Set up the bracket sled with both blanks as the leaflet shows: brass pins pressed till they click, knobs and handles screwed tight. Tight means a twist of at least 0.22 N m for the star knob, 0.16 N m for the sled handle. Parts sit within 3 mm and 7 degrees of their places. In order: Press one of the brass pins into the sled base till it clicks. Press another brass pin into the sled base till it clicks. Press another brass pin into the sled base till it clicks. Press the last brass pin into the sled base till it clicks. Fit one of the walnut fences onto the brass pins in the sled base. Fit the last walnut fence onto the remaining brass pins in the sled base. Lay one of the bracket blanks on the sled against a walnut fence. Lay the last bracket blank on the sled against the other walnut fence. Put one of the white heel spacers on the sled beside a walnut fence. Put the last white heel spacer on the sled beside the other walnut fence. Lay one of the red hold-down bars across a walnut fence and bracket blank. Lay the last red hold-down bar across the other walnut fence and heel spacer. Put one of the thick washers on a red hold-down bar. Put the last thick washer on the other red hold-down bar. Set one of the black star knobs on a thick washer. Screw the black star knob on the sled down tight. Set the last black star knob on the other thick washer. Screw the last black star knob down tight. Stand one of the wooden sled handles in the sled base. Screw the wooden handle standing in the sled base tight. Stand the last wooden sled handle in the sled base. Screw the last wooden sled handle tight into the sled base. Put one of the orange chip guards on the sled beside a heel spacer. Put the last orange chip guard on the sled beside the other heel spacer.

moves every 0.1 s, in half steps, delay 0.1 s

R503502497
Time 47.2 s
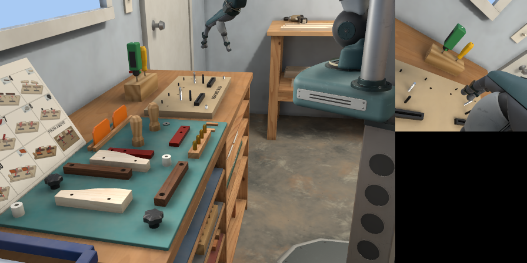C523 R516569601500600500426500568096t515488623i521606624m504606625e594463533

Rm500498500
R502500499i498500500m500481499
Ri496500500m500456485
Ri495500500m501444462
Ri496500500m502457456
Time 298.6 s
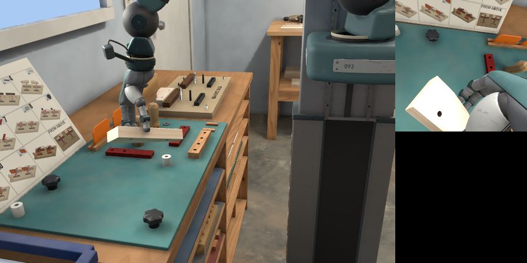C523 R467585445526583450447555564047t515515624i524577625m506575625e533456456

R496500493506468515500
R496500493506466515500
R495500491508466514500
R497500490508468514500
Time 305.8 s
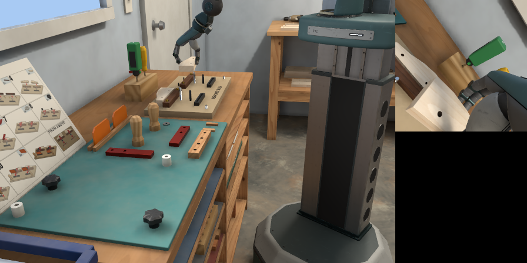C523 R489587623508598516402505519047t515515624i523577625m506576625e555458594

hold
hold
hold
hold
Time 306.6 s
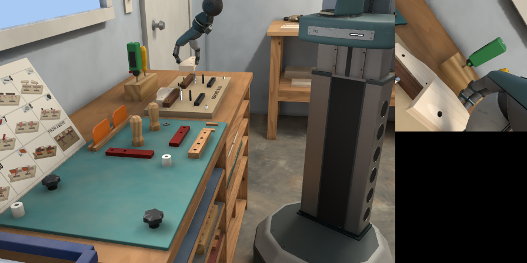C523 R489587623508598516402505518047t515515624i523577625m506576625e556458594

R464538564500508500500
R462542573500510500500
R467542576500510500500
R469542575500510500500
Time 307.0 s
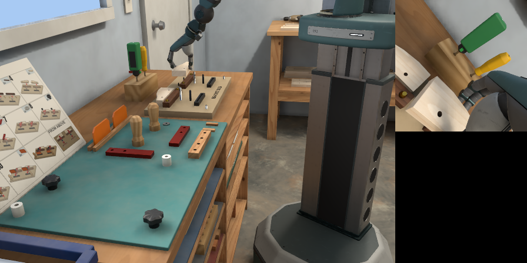C523 R481596638509599514404505526047t515515624i523577625m506576625e550468601

R473536568501508502500
R477530560501508502500
R484524548501506502500
R489518536500504500500
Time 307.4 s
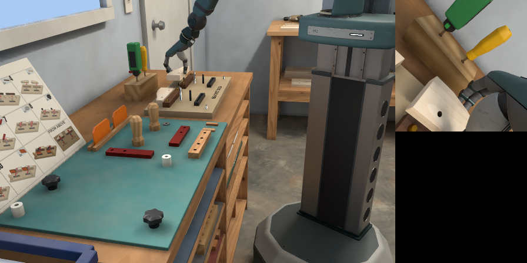C523 R476604652510599513405505532047t515515624i523577625m506576625e547481609

R495508520
R500502506
hold
R500498500501500502500
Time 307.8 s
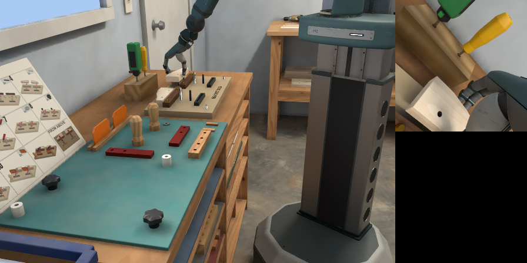C523 R475606655511599513406506533047t515515624i523577625m506576625e546485611

hold
hold
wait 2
R501498502
R502498506
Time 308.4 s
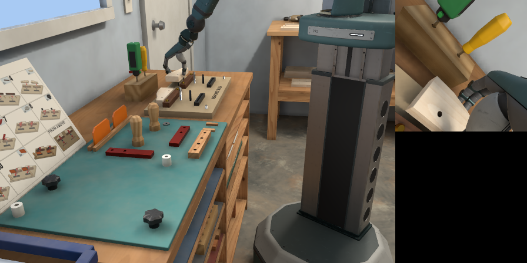C523 R475606655510599514406505533047t515515624i523577625m506576625e546485611

R502498508500500500500
R502500506
R501500502500500500500
hold
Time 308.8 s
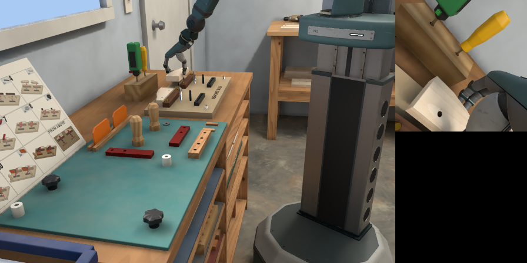C523 R475606657510598514406505533047t515515624i523577625m506576625e546485612

R500498500
hold
R501502498
R500506494502498499500t503527494i500486497m499485495
R500506494502496499500
hold
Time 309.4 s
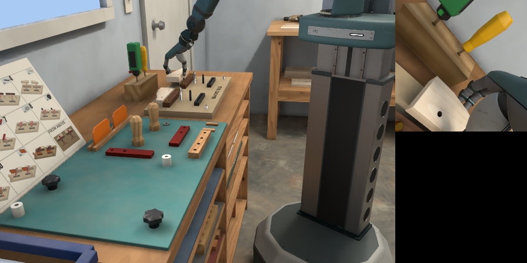C523 R475607656510598514406505533047t515515624i524577625m506575625e546485612

hold
hold
R500502500
R500506500
R500510500
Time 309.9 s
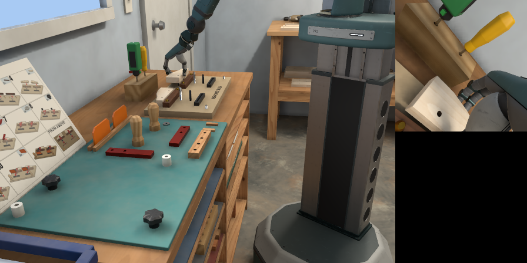C523 R475607656510598515405505532047t516514624i524577625m506575625e546486612

R502510499
R501508498
R499508498
R500508500
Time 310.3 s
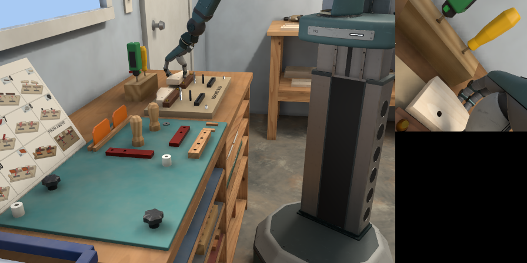C523 R475609655510598515405505532047t516514624i524577625m506575625e545487612

R500510500
R500508500
hold
hold
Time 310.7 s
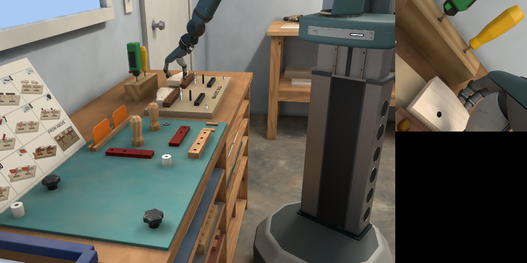C523 R475611656510598515405505532047t515514624i524576625m506575625e545489612

R501502498t501519497i499491499m500491498
R501500498501500502500t500504500i500498500m500498500
Rt500498500i500502500m500501500
R502498499t500496500i500503500m500503500
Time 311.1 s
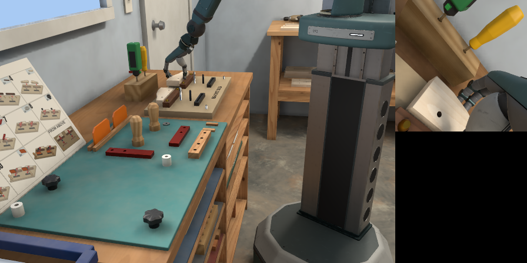C523 R475611656510598515405505532049t515513624i524577625m506576625e545488612

Rt500495500i500506500m500507500
Ri500506500m500507500
Rt500499500i499503500
R498498501t500501500
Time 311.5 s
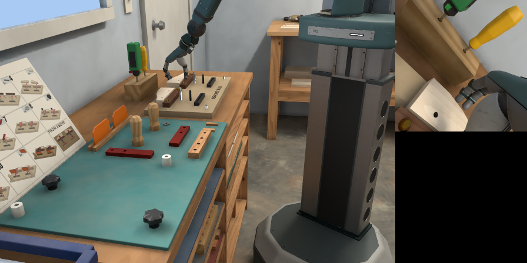C523 R475610656510598515405505532060t515508624i525584625m506583625e545488612

R498486501m501500500
R500474500
R502466499t500501500
R501466498
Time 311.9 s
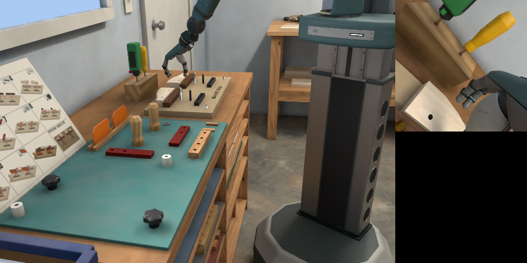C523 R475607656510598515405504532059t515510624i524584625m507583625e546486612

R500478500
hold
hold
hold
R490472480498500501500t500506500i500494500m500495500
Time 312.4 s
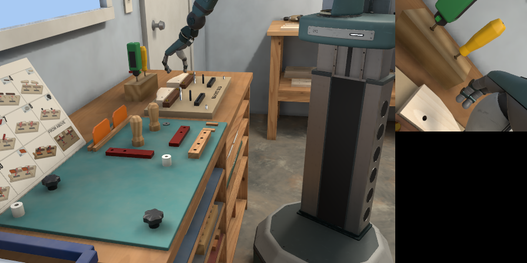C523 R475603656510598515405505532059t515510624i524584625m507583625e547482611

R478442458497500503500t500510500i500490500
R472426444495498504500t500505500i500495500m500495500
R471422440495498504500t500504500i500495500m500495500
R471422435493500504500t500503500i500497500m500495500
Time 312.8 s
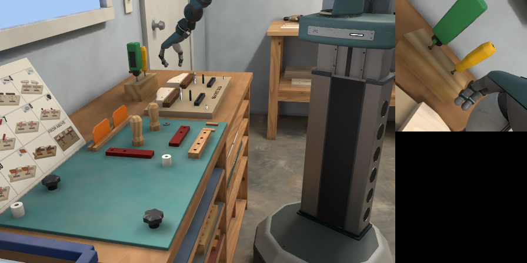C523 R472595650508599513405504531047t515516624i524577625m507579625e548475606

R470424430493500504500i500498500m500499500
R470434421493498504500t501511498i500494499m500495499
R470446415491498505500t500503500i500498500m500498500
R470460407491498505500t501509498i500495499m500494498
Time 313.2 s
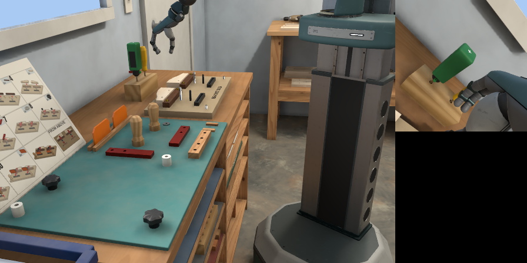C523 R465578635504600509405502530040t515520624i524574625m507575625e551464597

R470470400489498505500t499496501i500502501m500501501
R473482397488498503500
R477494394488498503500
R480500391489498505500t500497500m500501500
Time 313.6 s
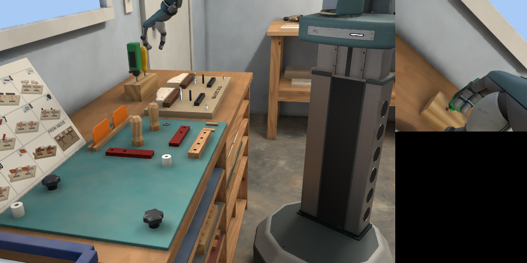C523 R458569612501600500404500529034t515523624i524572626m507573625e551460588

R484502390489498505500
R488502391488498503500
R493504394488498503500
R496506404488498503500
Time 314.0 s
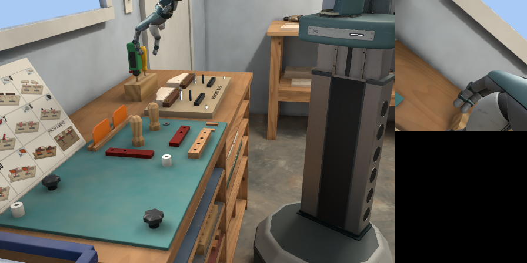C523 R454570592498600493404500527038t515520624i524573626m507573625e550460579

R499506413490498503500
R501506429492498500500
R502504448494498500500
R502502470
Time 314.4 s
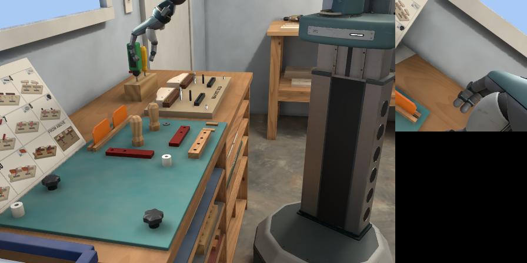C523 R453571570496599485403500525038t515520624i524573626m507573625e549460572

R501500489
hold
hold
B500500501
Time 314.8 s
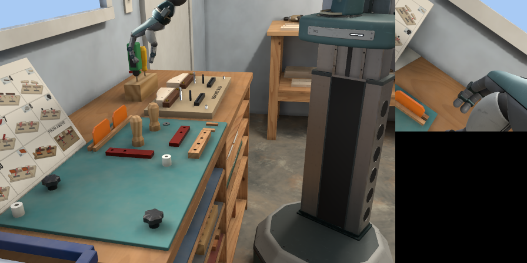C523 R454571567496598483403500525038t515520624i524573626m507573625e549460570

B500500508
B500500520
R501500498 B500500535
B500500548
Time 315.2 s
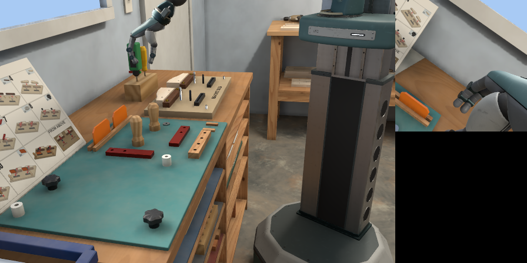C523 R454571562497598483403500522038t515520624i524573626m507573625e549460568

R501500498 B500500558
B500500566
B501500569
B501501571
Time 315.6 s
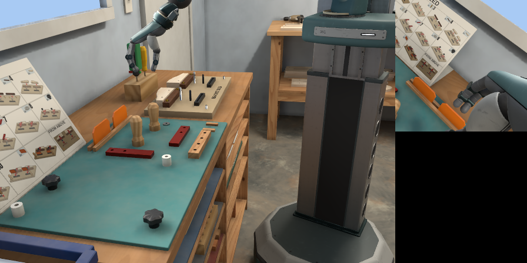C523 R460571533500598483400500505038t515520624i524573626m507573625e552460555

R499500498 B500501571
B500501567
B500501560
B499501551
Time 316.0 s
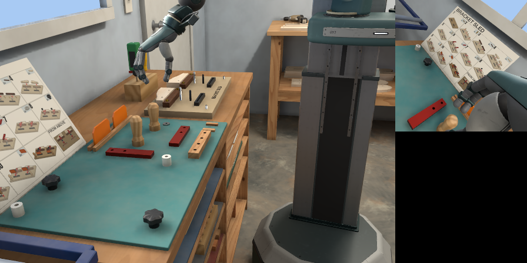C523 R471571503503598483401500487038t515520624i524573626m507573625e558460541

B499501537
R516500477 B500501522
R516496491 B501501508
B506501500
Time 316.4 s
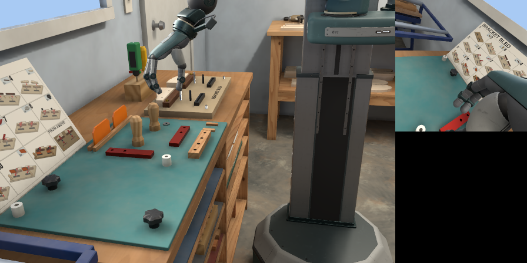C523 R481572483506598483404501472038t515520624i524573626m507573625e565458533

R526494482 B514501498
B524501497
B534500495
B543500494
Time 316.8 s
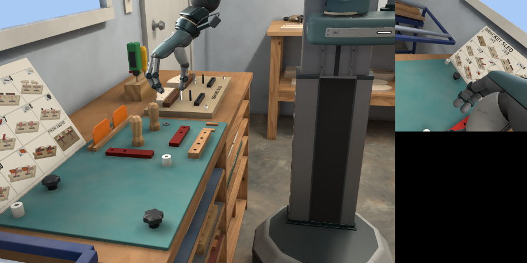C523 R483570478505598482404500471038t515520624i524573626m507573625e565457528

B550500496
B557500496
B562500496
B566499494
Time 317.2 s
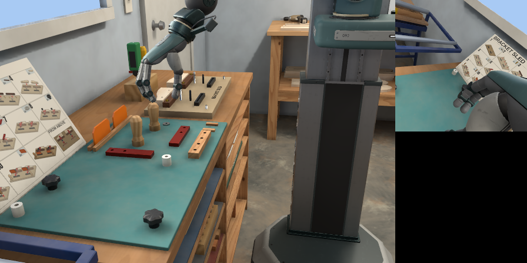C523 R480570460505598483404500471038t515520624i524573626m507573625e557461505

B567499496
B567499498
B566499499
B564499500
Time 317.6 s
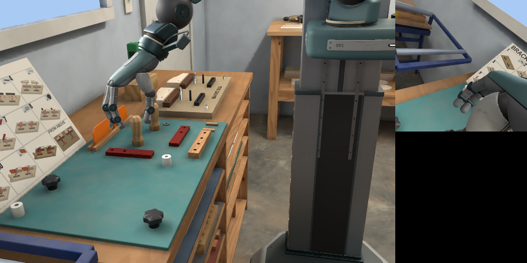C523 R465574428507598483404502472038t515520624i524573626m507573625e551459479

B559500501
B554500501
B548499499
B540499500
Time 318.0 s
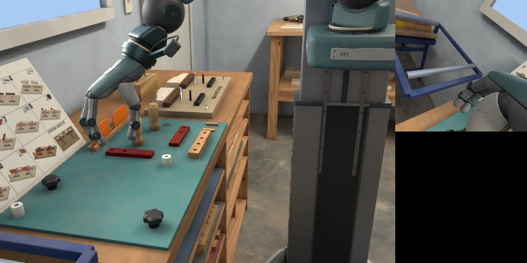C523 R461572404506598483404501472038t515520624i524573626m507573625e546457454

B531500502
B522500502
B512500500
B504500499
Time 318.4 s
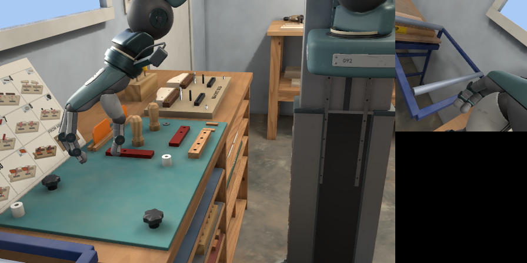C523 R458571390506598483404501472038t515520624i524573626m507573625e543457440

B500500493
B499500484
B499500475
R513500480 B500500466
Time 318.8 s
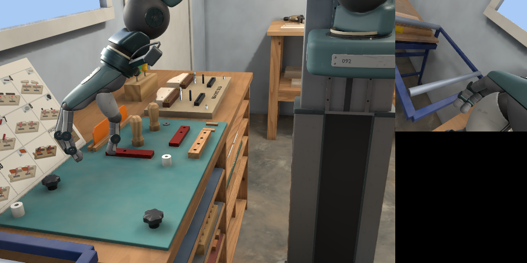C523 R456571393505598483403501474038t515520624i524573626m507573625e541457440

B500500457
B500500450
R511502480 B500500443
B500500436
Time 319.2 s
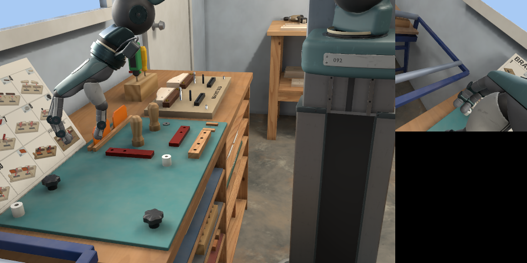C523 R445571412503598482401501486038t515520624i524573626m507573625e537457448

B500500431
B500500427
B500500424
B500500421
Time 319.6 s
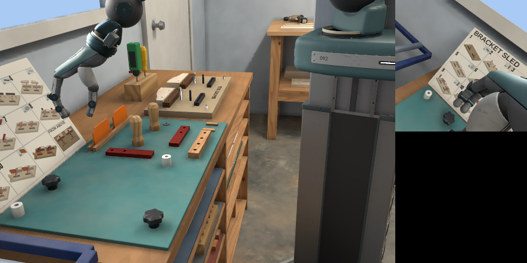C523 R434571446499598482400501508038t515520624i524573626m507573625e530457462

R505500480 B500500419
R505500480502502501500 B500500419
B500500421
B500500422
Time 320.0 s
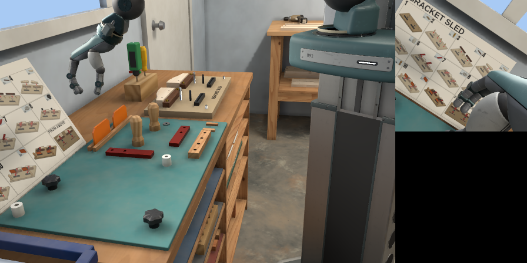C523 R429571488495598483405500532038t515520624i524573626m507573625e527457480

R499500475 B500500424
R497500476 B500500429
R497500476502502499500 B500500434
B501500439
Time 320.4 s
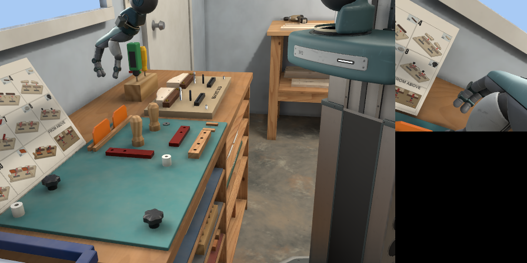C523 R435571527491598484415500553038t515520624i524573626m507573625e528457497

B501500446
B500500452
R491500476 B499500460
B499500467
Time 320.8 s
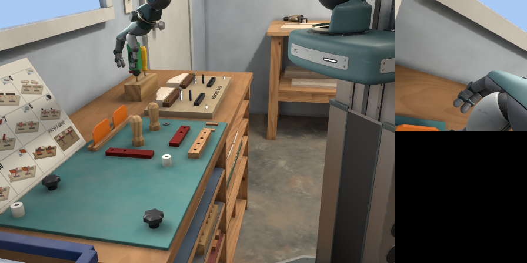C523 R443571551489598487425500566038t515520624i524573626m507573625e531457509

B500500478
R512508536 B500500487
R507502509
hold
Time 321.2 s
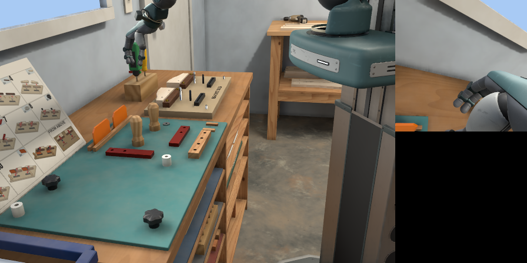C523 R447572563488599488431501573038t515520624i524573626m507573625e533458515

R515496508
hold
hold
hold
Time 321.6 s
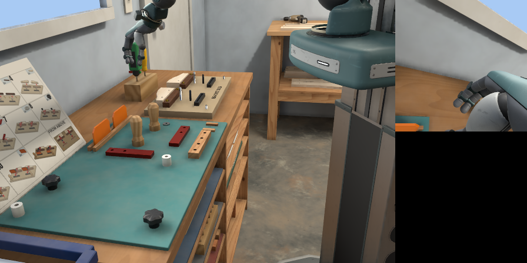C523 R447571561488599488431500572038t515520624i524573626m507573625e533458515

hold
hold
hold
hold
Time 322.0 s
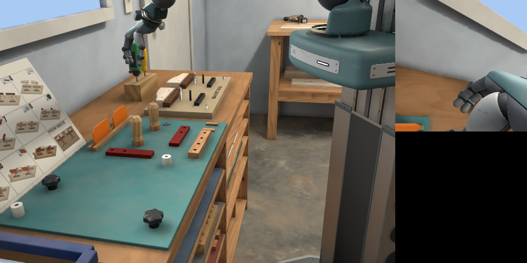C523 R447571561488599488431500572038t515520624i524573626m507573625e533458514

R511502511
R512510513e489524505
R512524513e489538505
R512538513e489552505
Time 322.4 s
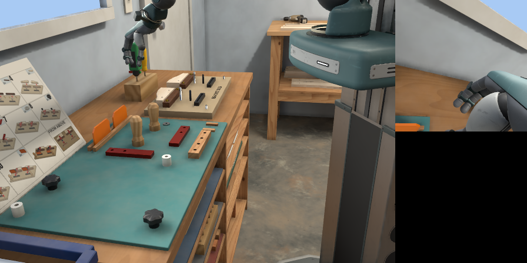C523 R447572560488599488431500572038t515520624i524573626m507573625e533459515

R510550514e486560508
R510552514e486560508
R510546514e487556506
R511540511e489554505
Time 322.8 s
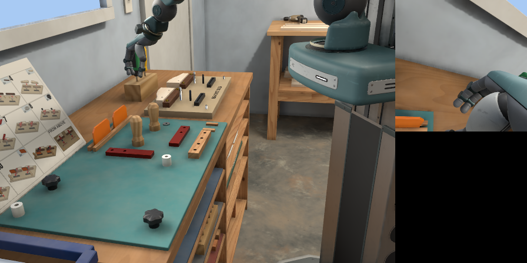C523 R447582561488599488431500572038t515520624i524573626m507573625e532468515

R511540511e489554505
R510540512e489554505
R510542514e489554505
R512540513e491552505
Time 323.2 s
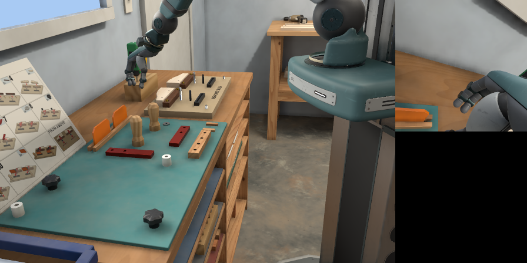C523 R447591560488599488431500572038t515520624i524573626m507573625e532477515

R511538511e491552505
R510536512e493552504
R510526512e494546502
R510512514
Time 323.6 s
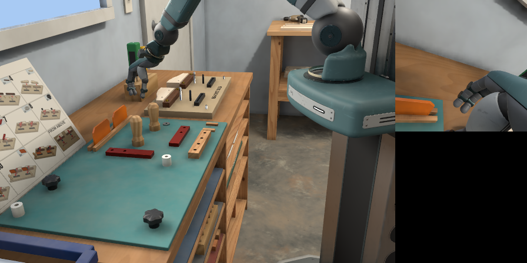C523 R447599560488599488431500572038t515520624i524573626m507573625e532486515

hold
hold
hold
hold
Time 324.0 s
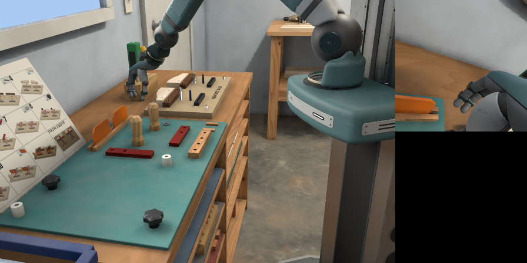C523 R447601561488599488431500572038t515520624i524573626m507573625e533488515

R486496485498492501500
R461490457498486501500
R448488440498482501500
R443486431499482502500
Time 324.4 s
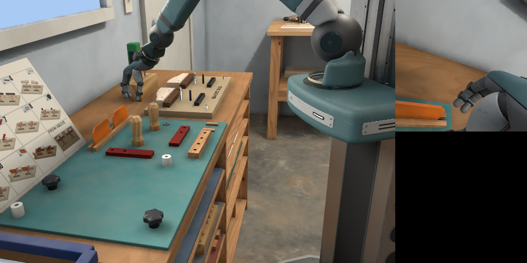C523 R442600555489599488428500569038t515520624i524573626m507573625e531488512

R444486424499480502500
R444488420498480501500
R448490417498480501500
R449492415499482502500
